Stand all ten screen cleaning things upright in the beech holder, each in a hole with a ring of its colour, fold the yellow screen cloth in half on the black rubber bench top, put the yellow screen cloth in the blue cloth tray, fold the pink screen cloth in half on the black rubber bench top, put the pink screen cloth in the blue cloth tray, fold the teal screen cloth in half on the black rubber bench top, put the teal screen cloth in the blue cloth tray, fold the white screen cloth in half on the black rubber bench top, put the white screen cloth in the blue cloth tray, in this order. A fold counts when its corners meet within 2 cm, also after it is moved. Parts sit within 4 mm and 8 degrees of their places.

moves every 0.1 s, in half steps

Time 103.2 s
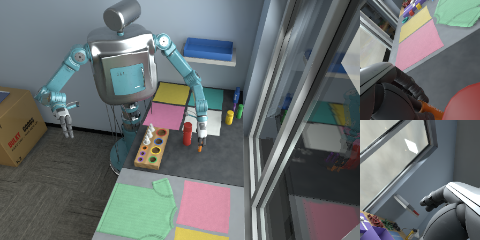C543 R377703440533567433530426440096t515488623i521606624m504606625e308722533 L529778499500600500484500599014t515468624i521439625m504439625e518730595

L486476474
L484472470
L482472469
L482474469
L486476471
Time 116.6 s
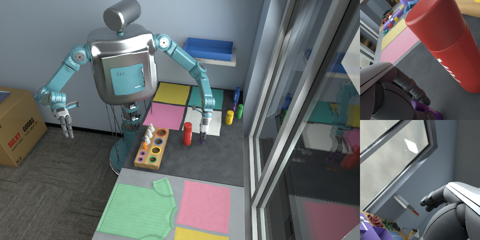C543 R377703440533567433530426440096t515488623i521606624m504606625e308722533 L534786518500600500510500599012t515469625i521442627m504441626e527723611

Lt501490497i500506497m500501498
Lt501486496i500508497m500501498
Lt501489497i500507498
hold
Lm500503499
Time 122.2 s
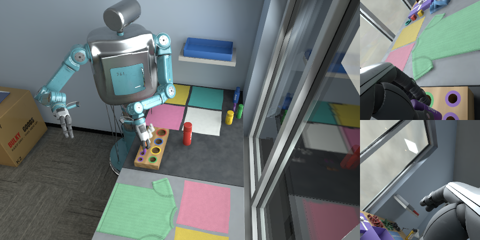C543 R377703440533567433530426440096t515488623i521606624m504606625e308722533 L447771485499600499445501583009t515466625i522443626m504441625e477735566

L475510506500494500500e495494492
L489512502e501496494
L497510499e507496496
L500506500e506496498
hold
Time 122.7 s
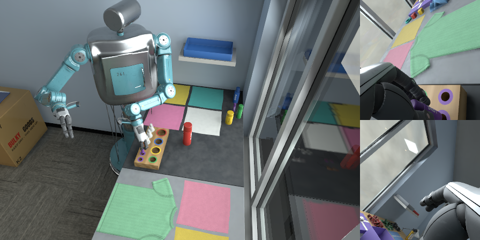C543 R377703440533567433530426440096t515488623i521606624m504606625e308722533 L444774486499600499443501582009t515466625i522443626m504441625e477733564

hold
hold
L502502499500496500500
L500502500501490502500e497496495
L498502501501484502500
L500502500500482500500e494492490
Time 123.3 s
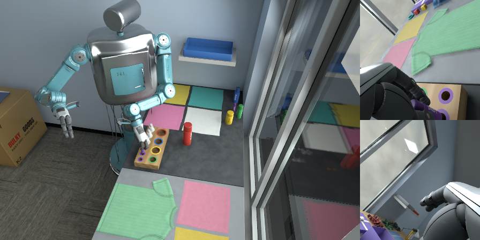C543 R377703440533567433530426440096t515488623i521606624m504606625e308722533 L444774486499600499439500580009t515466625i522443626m504441625e476733563

L500504500500482500500
L500504500501482502500e493490488
L500504500501482502500
L500502500500482500500e493488488
L500504500500486500500
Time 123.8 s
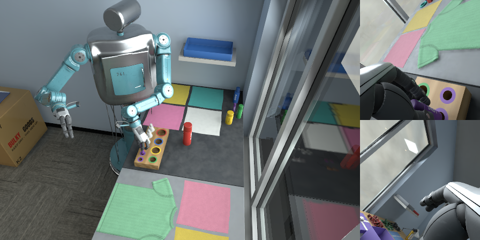C543 R377703440533567433530426440096t515488623i521606624m504606625e308722533 L444775486498600499426499567009t515466625i522443626m504441625e473730560

L502508499e502492492
L500512500e507494493
L500512500e508494495
L500512500e507494496
L500510500e507494496
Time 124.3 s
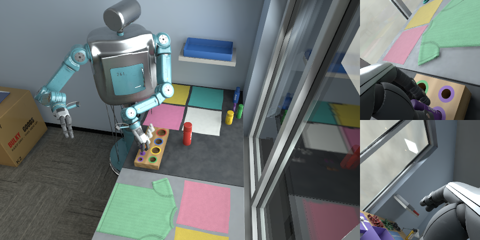C543 R377703440533567433530426440096t515488623i521606624m504606625e308722533 L444778486498600499424499565009t515466625i522443626m504441625e474729559

L500510500e507494496
L500510500e504494495
L500512500e504494495
L500512500e504494495
L500512500e504494495
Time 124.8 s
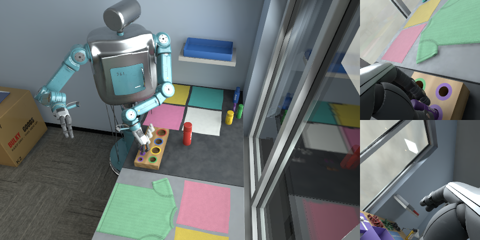C543 R377703440533567433530426440096t515488623i521606624m504606625e308722533 L444781486498600499424499565009t515466625i522443626m504441625e476727557

L500510500e504494495
L500510500e504496495
L500510500e502494496
L500512500e502494496
L500512500e501494494
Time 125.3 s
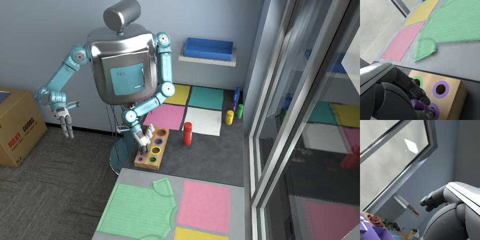C543 R377703440533567433530426440096t515488623i521606624m504606625e308722533 L444783486498600499424499565009t515466625i522443626m504441625e476725556

R500500500 L500500500
hold
hold
hold
Lt500487495
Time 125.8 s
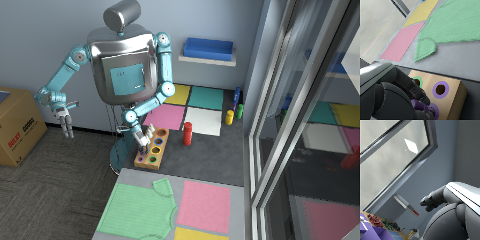C543 R377703440533567433530426440096t515488623i521606624m504606625e308722533 L444783486498600499424499565009t515466625i522443626m504441625e477725555

hold
Lt500488496i499507498m501504498
L501500502t501495499i500503499m500502499
Lt501500501i500499500m499500500
Lt501501500m500499500
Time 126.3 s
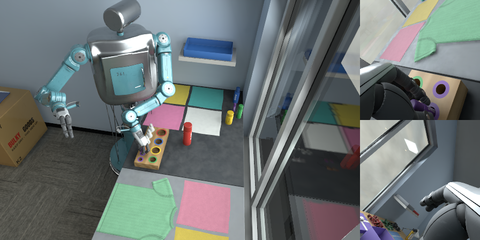C543 R377703441533567433530426440096t515488623i521606624m504606625e308722533 L444783486498600499424499565010t515467625i522442626m503440625e477725556

Lt500501500i500498500m500498500
Lt500502500i500498500m500497500
Lt500504500i500496500m500496500
Lt500508500i500490500m500492500
Lt500506499m501494500
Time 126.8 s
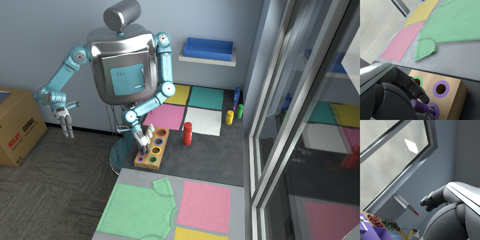C543 R377703440533567433530426440096t515488623i521606624m504606625e308722533 L445783486498600499424499565017t515470625i522439626m503437625e477725556

Li499494499
Li499498500
hold
hold
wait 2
L500496500
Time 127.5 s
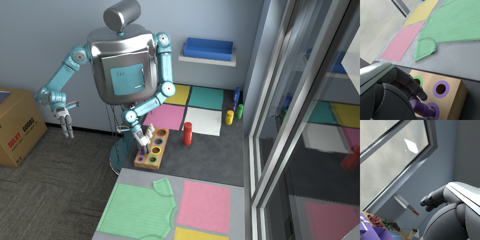C543 R377703440533567433530426440096t515488623i521606624m504606625e308722533 L445783486498600499424499565028t515475624i521431626m504431625e477725556

L499490498
L499480498e508486490
L499472498e515476483
L503464498e519468478
L505456497e523464476
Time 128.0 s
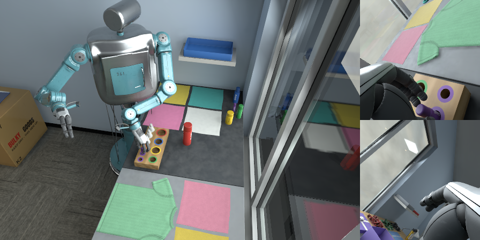C543 R377703440533567433530426440096t515488623i521606624m504606625e308722533 L445777486498600499424499565028t515475624i521431626m504431625e480721553

L514450491500504500500e531462478
L529450486502508499500e538466485
L549454481502510499500e548472493
L564462478501512497500e555474501
L575474481
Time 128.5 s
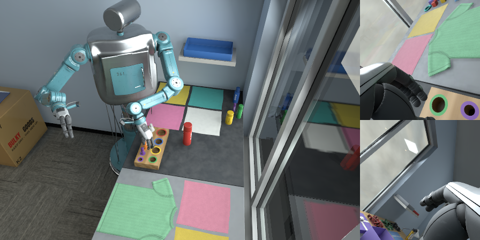C543 R377703440533567433530426440096t515488623i521606624m504606625e308722533 L454765482499600500429500570028t515475624i521431626m504431625e491712550

L580484485502504499500
L579494490502500499500
L574498493500498500500
L564500497500496500500
L554500496500496500500
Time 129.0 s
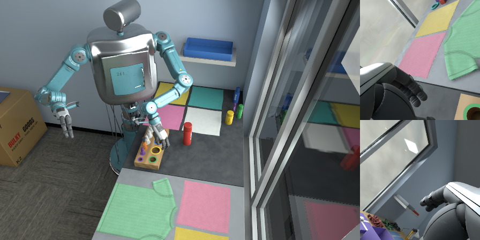C543 R377703440533567433530426440096t515488623i521606624m504606625e308722534 L474763480500600500429500570029t515475624i521431626m504431625e503710555

L543500497
L534500497500498500500
L523500499
L513502499
hold
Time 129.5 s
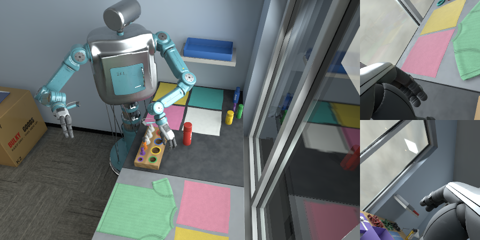C543 R377703441533567433530426440096t515488623i521606624m504606625e308722534 L482763480499600500428499569029t515475624i521431626m504431625e507710557

hold
hold
L500498500
L499496498
L497490495497500502500e498506501
L495482489495502503500e498510504
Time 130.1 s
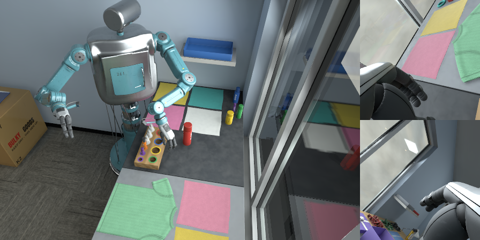C543 R377703440533567433530426440096t515488623i521606624m504606625e308722534 L482762479499600499428500569029t515475624i521431626m504431625e507710557

L495476484494504506500e496512505
L497468481493504507500e495510503
L501460478491504508500e494512506
L504454476488502507500e494516506
L513450475486502509500e493518507
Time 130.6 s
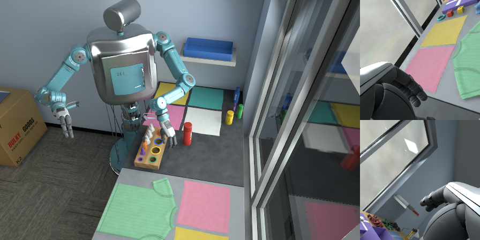C543 R377703441533567433530426440096t515488623i521606624m504606625e308722534 L482752473492599491430501571029t515475624i521431626m504431625e506713558

L524446475486500509500e492520510
L537440476484498508500e493520511
L552442481484496505500e494524513
L568444488484494505500e494526516
L584450494486490504500e493526519
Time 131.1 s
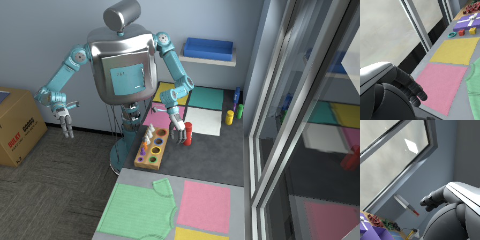C543 R377703440533567433530426440096t515488623i521606624m504606625e308722533 L495737468487596477428506569029t515475624i521431626m504431625e504719561

L600456505485486502500e492526521
L615466517488484500500e493528523
L629478532490480499500e492530524
L640492549494476499500e493530526
L643504566499474498500e492530529
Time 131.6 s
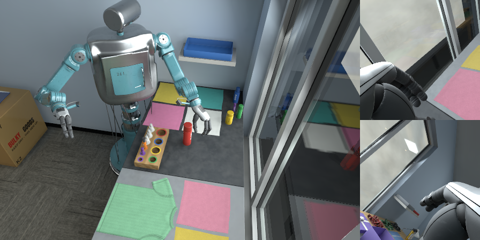C543 R377703440533567433530426440096t515488623i521606624m504606625e308722534 L527730477491594467417511555029t515475624i521431626m504431625e502726567

L644516582502472496500e492530529
L643530599505470497500e490530530
L635540613510470496500e490528532
L624548625512470497500e490526532
L612554635515470498500e490524532
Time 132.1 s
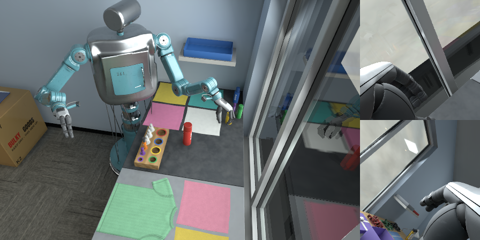C543 R377703441533567433530426440096t515488623i521606624m504606625e308721533 L562740507500596473406510532029t515475624i521431626m504431625e500733576

L598558639519472500500e490522530
L582558640520474502500e492520529
L566554638520476502500e491520527
L551550633520476502500e490518525
L538546620518480503500e491514523
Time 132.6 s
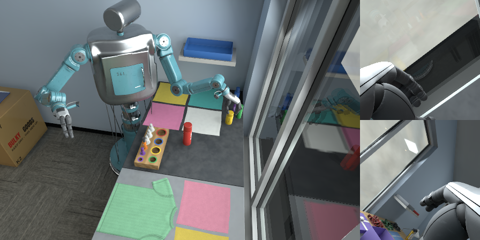C543 R377703441533567433530426440096t515488623i521606624m504606625e308722533 L580755544502599489401504512029t515475624i521431626m504431625e497739583

L527540606517484504500e491512520
L519532590514486503500e492510517
L513526572511488502500e494508513
L507518552508492502500e496506509
L503510531506496501500e497502507
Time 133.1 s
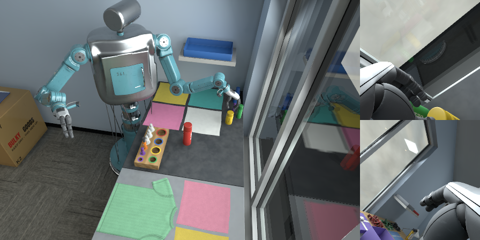C543 R377703441533567433530426440096t515488623i521606624m504606625e308722533 L583762564500600499400500502029t515475624i521431626m504431625e495741587

L501504513503498501500
hold
hold
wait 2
L500504500t500502500i500499499m500498500
L502506499t500507500i500493499m500493500e504504514
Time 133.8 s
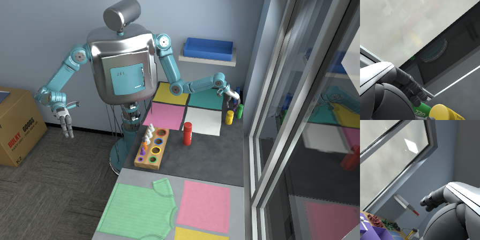C543 R377703440533567433530426440096t515488623i521606624m504606625e308721534 L583762565500600500400500501029t515475624i521431626m504431625e495741588

L502510499t500513500i500487500m500487500e507506522
L501508502t500517500i500483500m500484500e507506522
L500510500m500487500e505504518
L500508500i500493500m500493500e506502517
L503508501e506502517
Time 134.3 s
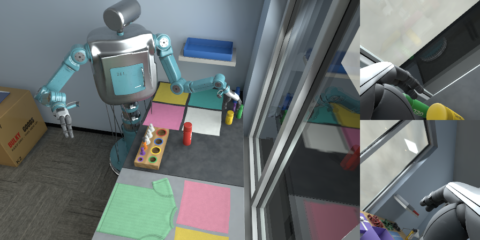C543 R377703440533567433530426440096t515488623i521606624m504606625e308721534 L583764565500600500400500501063t515492624i521414625m504414625e497742593

L503510501e505502516
L500510500e502502511
L500508500
L500508500
L501508502
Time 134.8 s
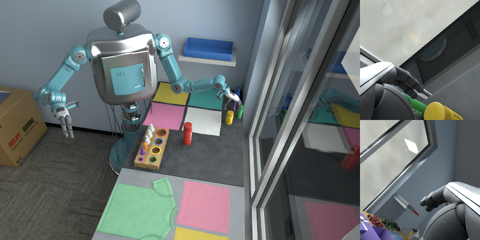C543 R377703440533567433530426440096t515488623i521606624m504606625e308722534 L583767565500600500400500501066t515494624i521412625m504413625e497743595

L501510502
L502510499
L502508499
L502508499
L500508500
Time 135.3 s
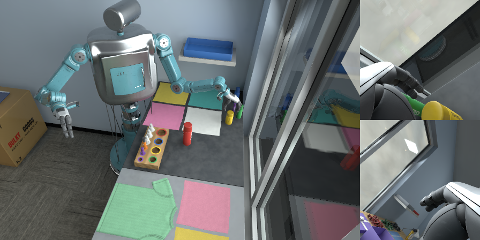C543 R377703440533567433530426440096t515488623i521606624m504606625e308722534 L584769565500600500400500501066t515494624i521412625m504413625e497743596

L500508500
L500512500e501502509
L500518500e502504518
L500526500e503504524
L501532502e500504519
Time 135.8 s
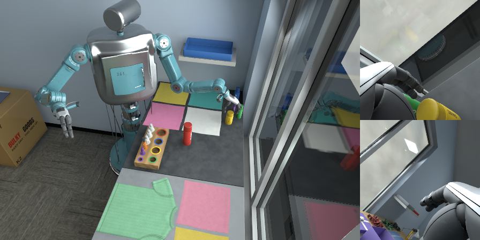C543 R377703440533567433530426440096t515488623i521606624m504606625e308722534 L584772565500600500400500502066t515494624i521412625m504413625e497744599

L500534500e496504509
L500532500e494504506
L498528501
L498522501
L500516500
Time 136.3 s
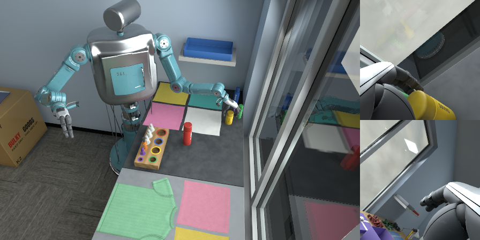C543 R377703441533567433530426440096t515488623i521606624m504606625e308722533 L584781566500600500400500501066t515494624i521412625m504413625e496745600

L502510499
hold
hold
hold
Lt500493500i500505500m500505500
hold
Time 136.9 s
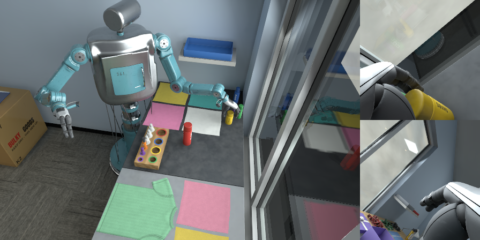C543 R377703440533567433530426440096t515488623i521606624m504606625e308722533 L584782566500600500400500501061t515491624i521415625m504415625e496745600

Li500505500m500505500
Lt500495500i500505500m500505500
Lt500496500i500505500m500505500
Lt500496500i500505500m500505500
Lt500496500i500505500m500505500
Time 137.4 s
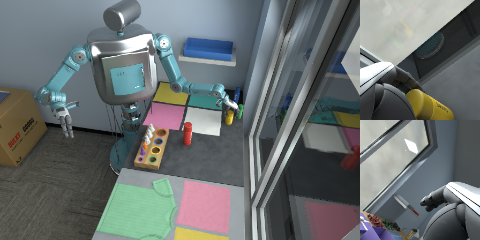C543 R377703440533567433530426440096t515488623i521606624m504606625e308722533 L584782566500600500400500501048t515485624i521421625m504422625e496745600

Li500505500m500505500
Lt500496500i500505500m500505500
Li500505500m500505500
Lt500499500i500501500m500501500
Lt501492499i500504499m500502499
Lt501486497i500508498m500503498
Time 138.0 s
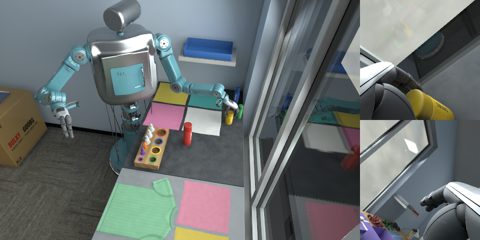C543 R377703440533567433530426440096t515488623i521606624m504606625e308722533 L584782566500600500400500501041t515483624i521426626m504426626e496745600

Lt501484497i500509498m500505498
Lt501484497i500510498m500506498
Lm500506499
hold
hold
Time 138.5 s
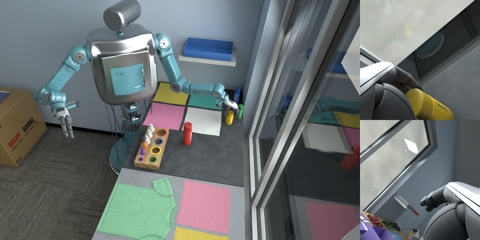C543 R377703440533567433530426440096t515488623i521606624m504606625e308722533 L584782566500600500400500501039t515481624i521427625m504427625e496745600

L499498498
L499494498
L497490495
L496486493
L493484485502504499500
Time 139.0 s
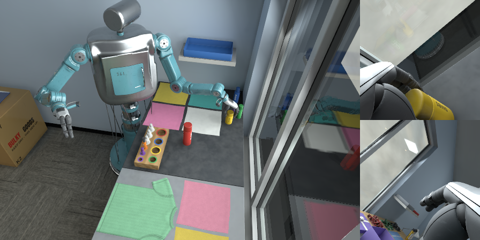C543 R377703440533567433530426440096t515488623i521606624m504606625e308722533 L583780564500600500400500502039t515481624i521427625m504427625e496745600

L489482479502506499500
L485480472500508500500
L482478469500510500500
L483478466500512500500e506498501
L482480464500512500500e514496510
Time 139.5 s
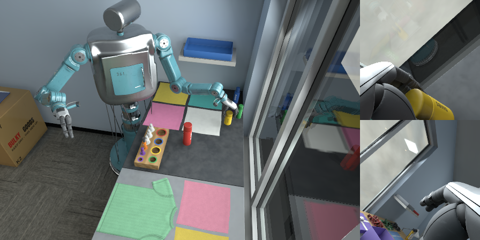C543 R377703440533567433530426440096t515488623i521606624m504606625e308722533 L579775556501600501401501511039t515481624i521427625m504427625e496744598

L482482469500510500500e511496507
L483486473500510500500
L486488478498508501500
L491490482498506501500
L494492487500504500500
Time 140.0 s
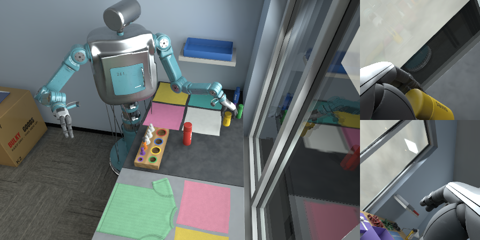C543 R377703440533567433530426440096t515488623i521606624m504606625e308722534 L576772550500600500402500517039t515481624i521427625m504427625e497744598

L497496492
L498498497
hold
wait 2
L498500497500502500500
L495498492500504500500
